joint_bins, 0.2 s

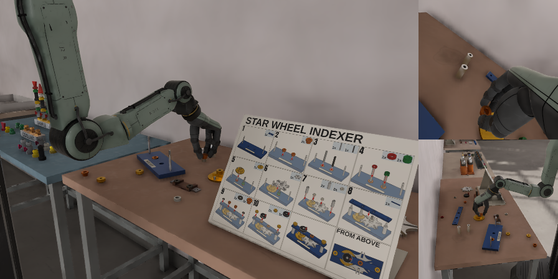R joints -18 -1 111 -3 -72 4, 540 159 79, 0 -1 -100, 97 24 0, 16, tips 20 37 148, 31 72 150, 8 73 150, -14 52 67. Torso joints 776. Base. Camera 7 -821 442, 47 84 -27, 87 -49 -1

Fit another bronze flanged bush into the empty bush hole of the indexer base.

98 126 131 99 121 175 3 128 128 128 128 128 128 128 128 128 128 128 128 128 128 128 128
